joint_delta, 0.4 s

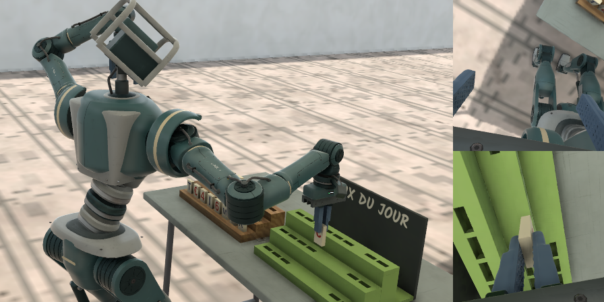R joints 114 113 -102 111 -95 102 -74, 249 -552 168, 0 0 -100, -95 31 0, 11. L joints 156 63 -107 116 136 -115 59, 268 278 433, 1 0 -100, 0 -100 0, 110. Torso joints 385. Base. Camera -1053 -1325 846, 72 62 -31, 66 -75 4

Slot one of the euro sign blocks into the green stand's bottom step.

R411549572349486463294489 L500500500501500500500500 B500500500
